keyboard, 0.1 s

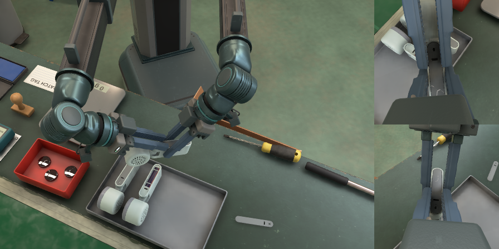R -47 735 449, 74 64 22, 29 0 -96, 15. L -35 768 453, -60 78 -18, -28 0 96, 22. Camera 1644, 1 83 56, 100 -2 0

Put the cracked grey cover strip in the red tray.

R> x15 L> x22
